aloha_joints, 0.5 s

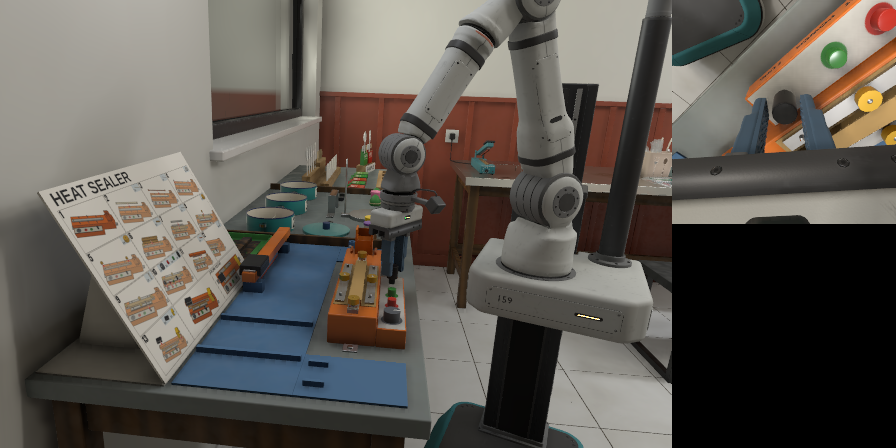R joints 45 11 136 0 32 61, 308 -244 868, 1 -1 -100, 96 -27 1, 29. Torso joints 428. Base. Camera 1154 49 1201, -86 -43 -27, -45 89 3
[0.777, 0.196, 2.379, -0.002, 0.558, 1.066, 0.26, 0.428, 0.000, 0.000, 0.000]

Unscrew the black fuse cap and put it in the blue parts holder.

[0.780, 0.196, 2.378, 0.006, 0.561, 1.557, 0.02, 0.428, 0.000, 0.000, 0.000]
